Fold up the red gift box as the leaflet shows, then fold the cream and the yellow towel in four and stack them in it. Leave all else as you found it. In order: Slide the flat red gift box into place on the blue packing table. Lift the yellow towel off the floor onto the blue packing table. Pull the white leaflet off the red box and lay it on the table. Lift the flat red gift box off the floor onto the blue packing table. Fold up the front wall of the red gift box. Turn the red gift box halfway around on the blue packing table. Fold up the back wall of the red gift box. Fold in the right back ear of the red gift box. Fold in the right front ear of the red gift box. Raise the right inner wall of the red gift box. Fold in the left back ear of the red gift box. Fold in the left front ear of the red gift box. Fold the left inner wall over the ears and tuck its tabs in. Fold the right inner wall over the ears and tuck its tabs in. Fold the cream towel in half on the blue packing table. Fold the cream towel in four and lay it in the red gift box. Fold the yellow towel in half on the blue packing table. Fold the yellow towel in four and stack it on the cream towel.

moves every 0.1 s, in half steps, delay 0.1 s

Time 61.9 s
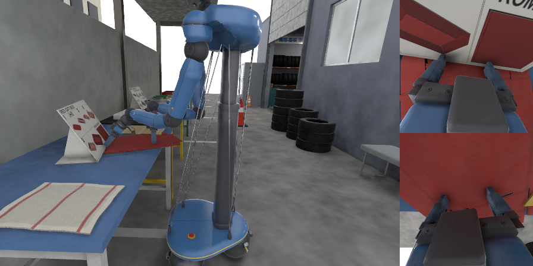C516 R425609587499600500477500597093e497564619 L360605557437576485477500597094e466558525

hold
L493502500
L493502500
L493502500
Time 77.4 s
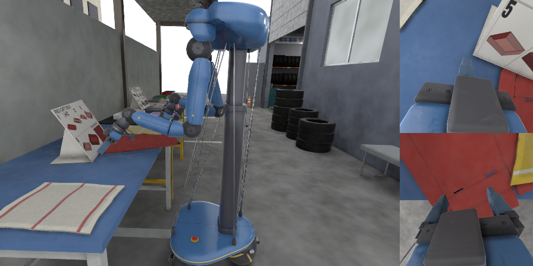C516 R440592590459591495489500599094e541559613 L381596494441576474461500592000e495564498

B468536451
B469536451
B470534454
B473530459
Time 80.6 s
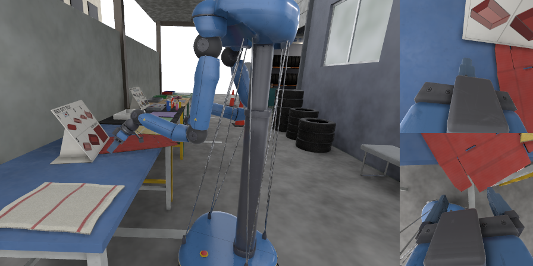C516 R471595576441580506485481597094e585554582 L387598502436577490485500599000e498564479

R496508490518472517500 L487504499
R495508489519474519500 L488504500500498500500
R494510490519474519500 L488504500
R495510492518476517500 L488504500
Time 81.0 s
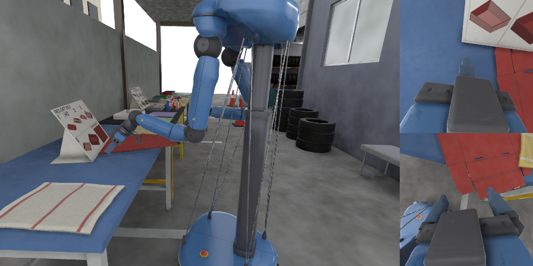C516 R470597574429571504469465588094e590551584 L384599501436577490484500599000e496564480

R496508490518476517500 L487506499
R497508492519476519500 L487504499
R497510492522478519500 L487504499500498500500
R497510492522478519500 L487504499
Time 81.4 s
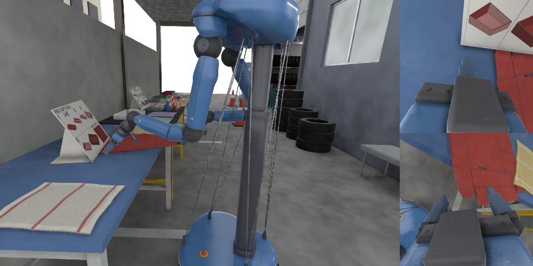C516 R469599572420560500461447575094e593549585 L381600501437577489483500599000e493563480

R497510492519478519500 L488504500
R496508493519482519500 L488504500
R496508493521482518500 L487504499
R497510492522482519500 L486504500
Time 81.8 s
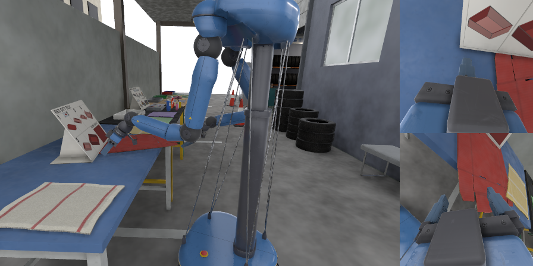C516 R468601571413548496459431559094e595548585 L379601501437577489483500599000e491563481

R497510492520484520500 L488504500500498500500
R497510492520484520500 L488504500
R497508495520484520500 L488504500
R498510494520486520500 L487504499
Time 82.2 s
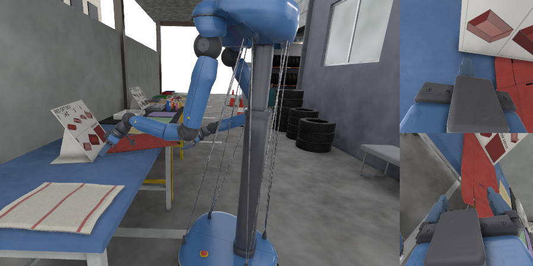C516 R467604569407535491465416542094e594549583 L376602501437577488482500598000e488562482

R497510492520486520500 L487504499
R497508492520488520500 L488504500500498500500
R498508494520490520500 L488504500
R500510493521490522500 L487504501
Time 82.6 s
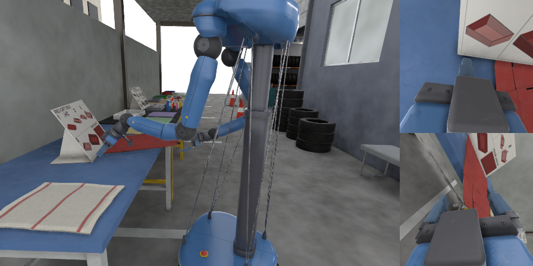C516 R467606568403522486475406525094e591551579 L373603501437577488481500598000e486562483

R500510493521490522500 L487504499
R498508494520492520500 L487504499
R499510491520492520500 L487504499502498499500
R498508494516492518500 L490502499
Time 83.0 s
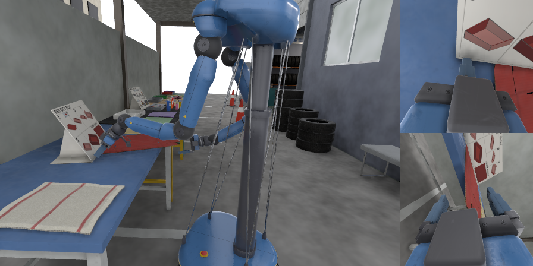C516 R467608566402508482490401508094e587553577 L370604501437577488481500598000e483561483

R500506496512494516500 L493504500
R500506496509496511500 L493502500
R500504496507498507500
L497500499
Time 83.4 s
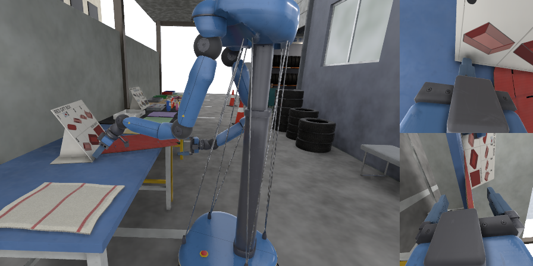C516 R467609565402501479499400500094e583555575 L369605501437577488480500598000e482560484

hold
hold
hold
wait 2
R499500503
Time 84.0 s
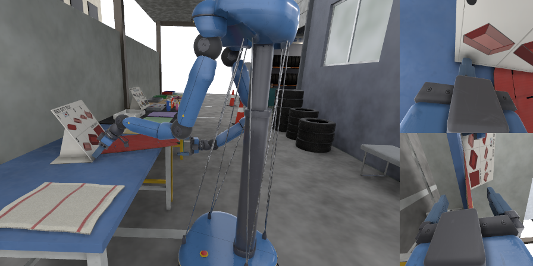C516 R467609565402500479500400500094e583555576 L368605501437577488481500598000e481560484

hold
hold
hold
R494498502500498500460
